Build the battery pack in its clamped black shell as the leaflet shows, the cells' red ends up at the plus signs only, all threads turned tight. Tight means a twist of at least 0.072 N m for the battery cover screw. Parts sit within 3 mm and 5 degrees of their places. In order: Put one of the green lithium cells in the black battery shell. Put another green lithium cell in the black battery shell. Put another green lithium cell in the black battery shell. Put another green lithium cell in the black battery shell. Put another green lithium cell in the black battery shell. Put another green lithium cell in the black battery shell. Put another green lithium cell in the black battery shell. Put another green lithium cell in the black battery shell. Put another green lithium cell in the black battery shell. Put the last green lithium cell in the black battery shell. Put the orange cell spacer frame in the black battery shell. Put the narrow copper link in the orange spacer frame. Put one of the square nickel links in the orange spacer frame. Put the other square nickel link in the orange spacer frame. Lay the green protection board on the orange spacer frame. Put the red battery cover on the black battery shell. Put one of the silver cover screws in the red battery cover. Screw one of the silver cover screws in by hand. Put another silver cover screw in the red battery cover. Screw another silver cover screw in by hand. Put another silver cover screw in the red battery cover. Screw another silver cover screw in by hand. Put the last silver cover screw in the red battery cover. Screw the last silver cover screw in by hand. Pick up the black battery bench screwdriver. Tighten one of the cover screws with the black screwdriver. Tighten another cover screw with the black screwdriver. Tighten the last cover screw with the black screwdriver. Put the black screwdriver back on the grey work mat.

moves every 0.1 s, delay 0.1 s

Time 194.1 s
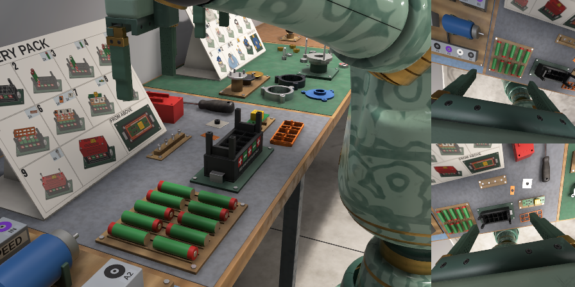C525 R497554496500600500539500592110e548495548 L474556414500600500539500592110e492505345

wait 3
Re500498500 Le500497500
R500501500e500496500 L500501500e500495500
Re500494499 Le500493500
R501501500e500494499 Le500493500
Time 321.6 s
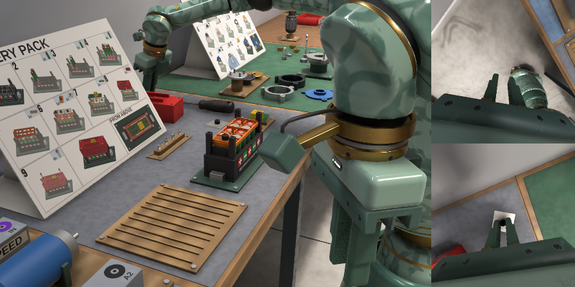C525 R447618587479597514555500583012e529546581 L530578341500600500480500598022e598542328

R501500500
hold
R501498500
R501490499500499500500
R503481495
R511473483500497500500
R519469470500495500500
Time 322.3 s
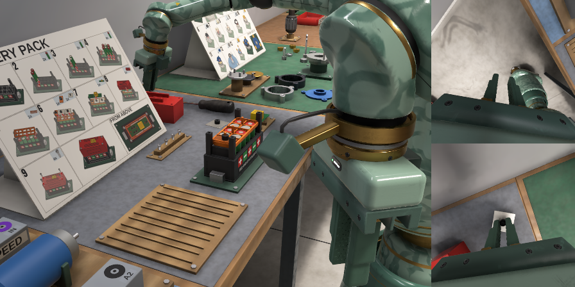C525 R448613585478597514554500584012e532542583 L530578341500600500480500598022e598542328

R525466460499493500500 L501499500
R528464454499492499500
R531465451500492499500
R532469449500492499500e510482505
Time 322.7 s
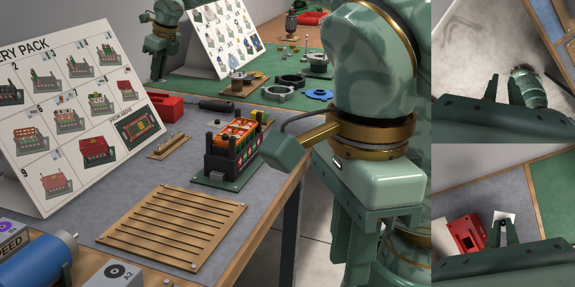C525 R459599568477596512545500589012e539534589 L530578341500600500480500598022e598542328

R533476446499492499500e507485501
R535482444499492499500e501487497
R536489443499492499500e498488495
R536494442500491500500e492490491
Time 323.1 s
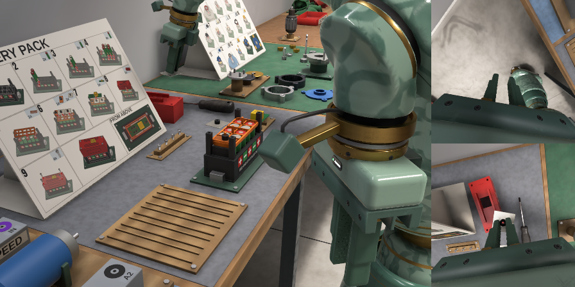C525 R473590546475596509535500594012e541528588 L530578341500600500480500598022e598543328

R536498441500491499500
R536499441499492499500
R536500441499492499500
R536500441499491500500
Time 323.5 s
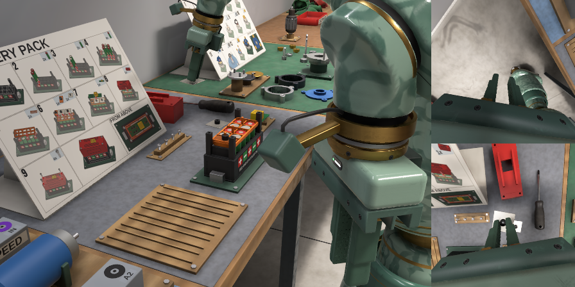C525 R488589522475596507524499597012e534524581 L530578341500600500480500598022e598542328

R537501441499491499500
R537500442499492499500
R535500445499492499500
R531500450499493500500
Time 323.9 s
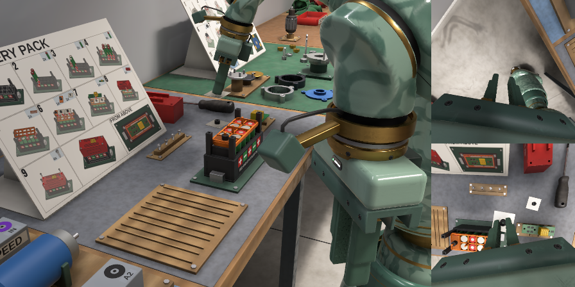C525 R501589501474597504513499599012e525521570 L530578341500600500480500598022e598542328

R524500462499494500500
R517501474499496499500
R509506486499498499500
R503509494
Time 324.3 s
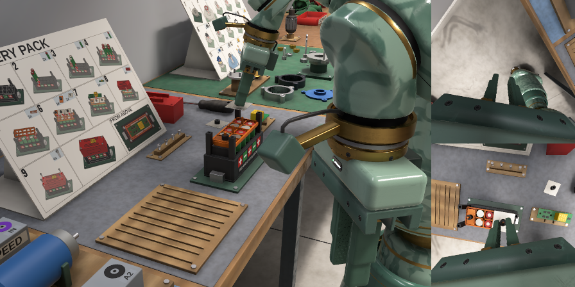C525 R512589485474597502505500600012e517520554 L530578341500600500480500598022e598542328

R501507499
hold
hold
hold
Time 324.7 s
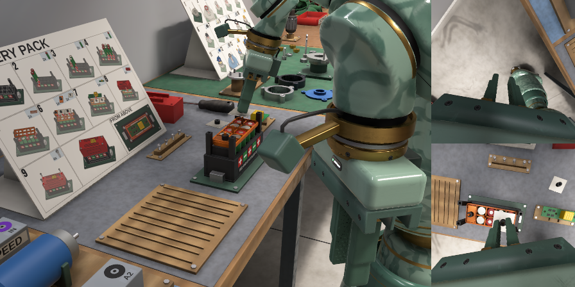C525 R512592484474597501505500600012e517521553 L530578341500600500480500598022e598542328

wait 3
R501504501
R501508501
R501508501
R500506500
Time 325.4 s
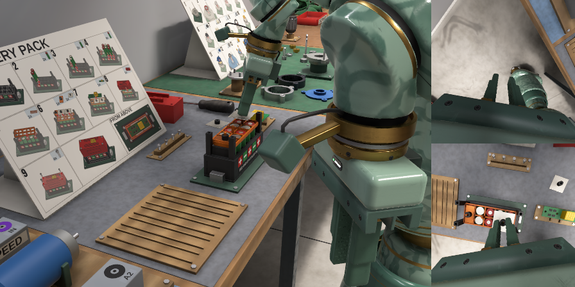C525 R512594484475597501504500600012e516522553 L530578341500600500480500598022e598542328

R500506500
R500507500
R501508500
R501508500
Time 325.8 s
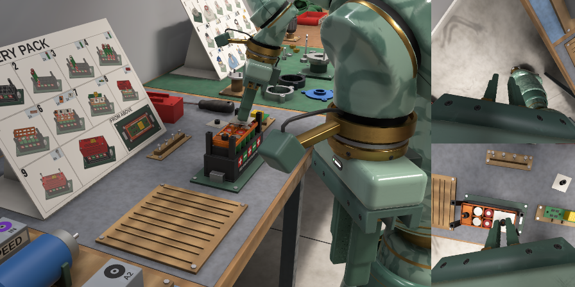C525 R512597484475597501505500600012e515523553 L530578341500600500480500598022e598542328

R500505500
R500502500
R500501500
hold
hold
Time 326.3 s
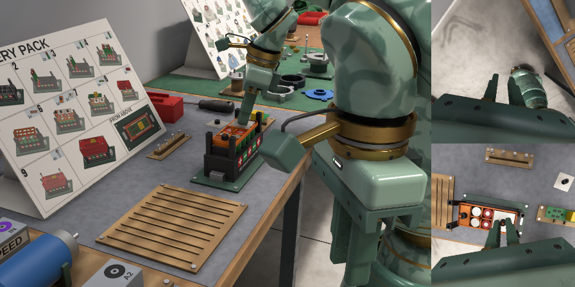C525 R513598484474597501505500600012e515525552 L530578341500600500480500598022e598542328

R500501500500500500510
R500501500500500500509
hold
hold
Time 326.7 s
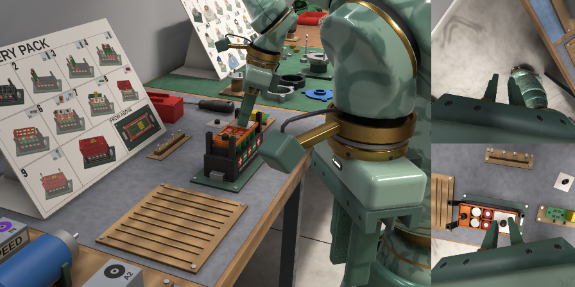C525 R512599484474597501504500600021e515525552 L530578341500600500480500598022e598542328

R501494500
R501484500
R500473501500503499500
R500465503499508498500
R497469511498512497500
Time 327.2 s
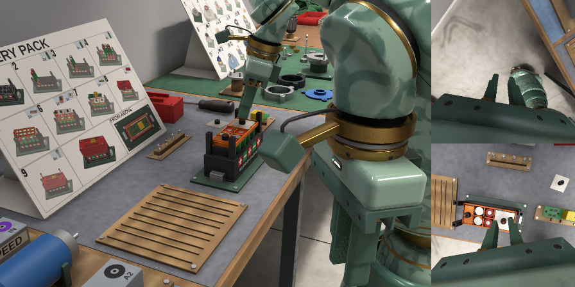C525 R512591484475597502507500600021e517519554 L530578341500600500480500598022e598542328

R493482526498515496500
R489493542497519495504
R485498556497523494500
R483504563497526494500
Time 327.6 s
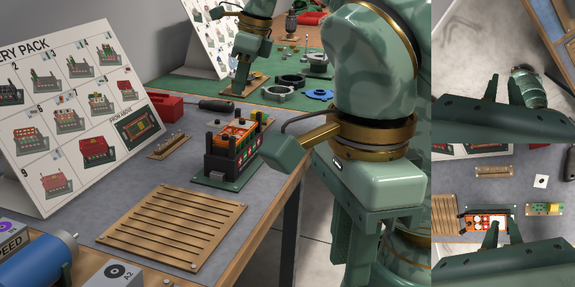C525 R509584497482598503531503595025e526521570 L530578341500600500480500598022e598542328

R483513564497527493500
R485526558497528493500
R488541548497528493500
R491548537497526494500
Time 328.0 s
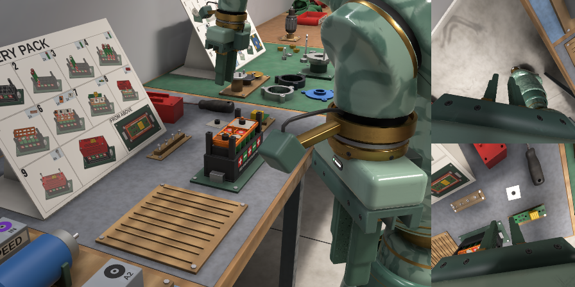C525 R502591522493600502566503575025e537531587 L530578342500600500480500598022e598542328

R493546527498521496500
R495537518499514497500
R498526509500507499500
R500515503500503500500
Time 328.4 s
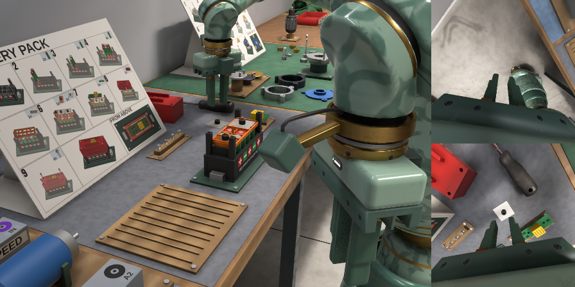C525 R499607531500600500583500556025e540538590 L530578342500600500480500598022e598542328

hold
hold
hold
hold
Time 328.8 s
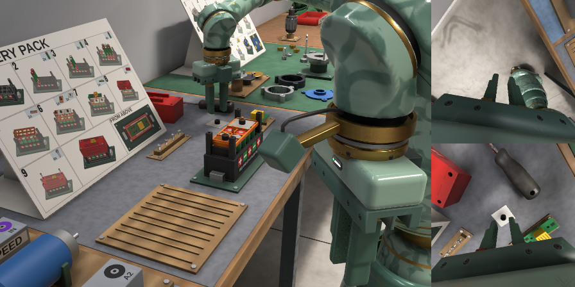C525 R499611532500600500584500554025e540540590 L530578341500600500480500598022e598542328

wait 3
R500507500
R501515500
R501518500
R500515500
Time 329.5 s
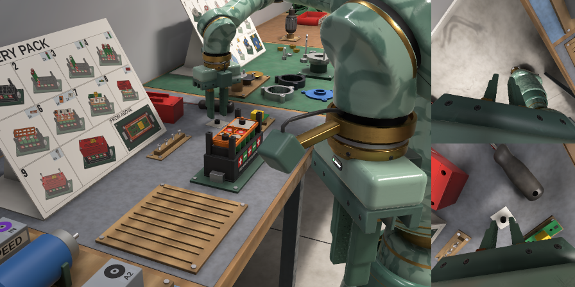C525 R499616532500600500584500554025e539542590 L530578341500600500480500598022e598542328

R500509500
hold
R501500500
R501500500500500500484
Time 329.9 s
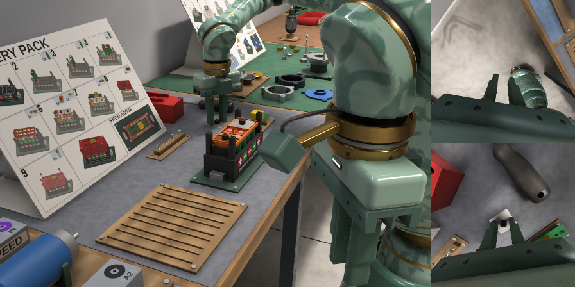C525 R499619532500600500584500554025e539543589 L530578341500600500480500598022e598542328

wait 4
R500499500500500500496
hold
hold
hold
R500489499
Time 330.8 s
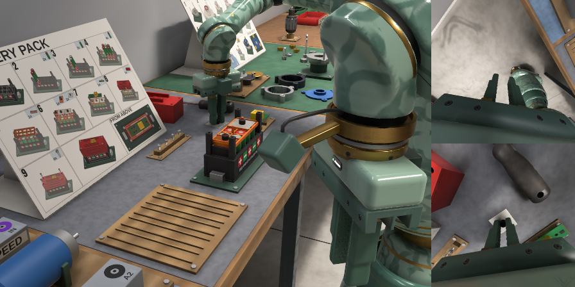C525 R499619532500600500584500554012e539543589 L530578341500600500480500598022e598542328

R499477496500499500500
R494462487500498500500
R489452476500497500500e485475485
R487448465500496500500e479472478 L500500500
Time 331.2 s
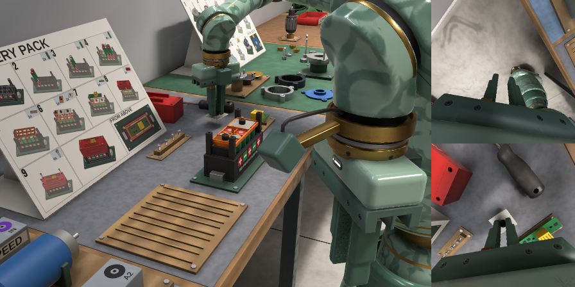C525 R498610530500600500584500555012e538540588 L530578342500600500480500598022e598542328

R490452458500496500500e475473470
R496465448500495500500
R501479440500495500500
R506491435499496500500
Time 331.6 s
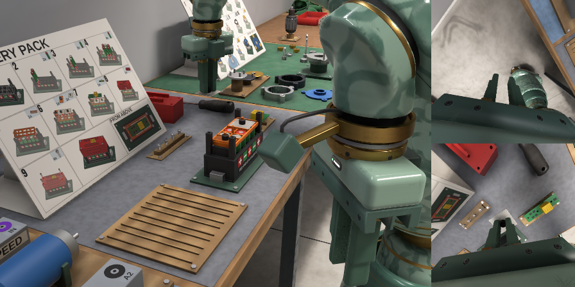C525 R494590509500600501579500561012e524527571 L530578342500600500480500598022e598543328

R508497434499496500500
R511500438499496500500
R514502446499496500500
R521503460499497500500
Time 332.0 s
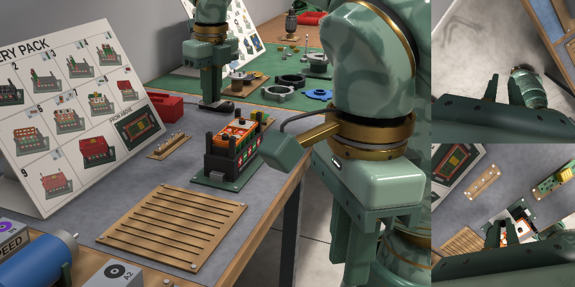C525 R497589486501600501576499565012e515526555 L530578342500600500480500598022e598543328

R526504474499497500500
R521507486
R512509494
hold
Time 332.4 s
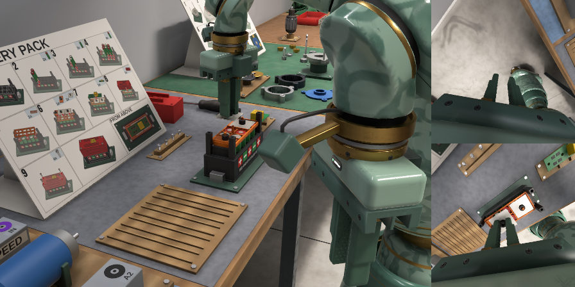C525 R507591473500600500574500568012e512528545 L530578342500600500480500598022e598543328

R501502500
hold
hold
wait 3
R501504501
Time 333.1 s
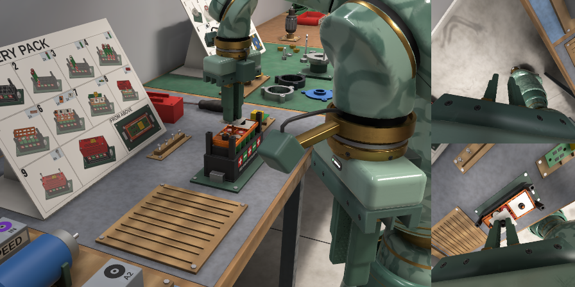C525 R507592473501600500574500568012e512528545 L530578341500600500480500598022e598543328

R501507501
R501508501
R500506500
R500506500
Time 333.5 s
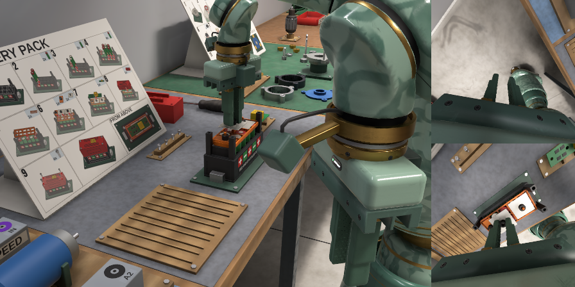C525 R507595473501600500574500568012e511530545 L530578342500600500480500598022e598543328

R501507500
R501508500
R501508500
R500505500500500501500
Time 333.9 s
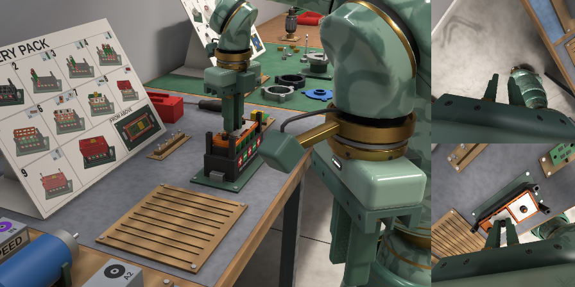C525 R507598473501600500574499568012e511532545 L530578342500600500480500598022e598543328

R500502500
hold
hold
R500501500500500500510
